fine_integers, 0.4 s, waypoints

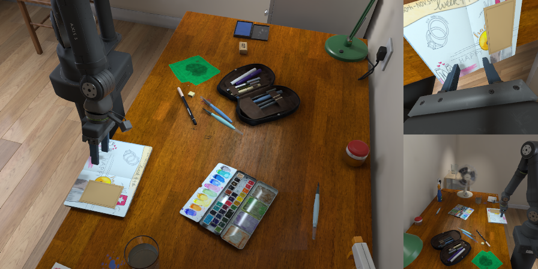R 313 184 54, 28 -3 -96, 96 5 28, 54. Camera 884 644 903, -64 -17 -75, -27 96 1
31266,18399,5393,20041,20995,2488,5444

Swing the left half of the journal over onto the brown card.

26750,16604,5405,19138,19750,3796,5444
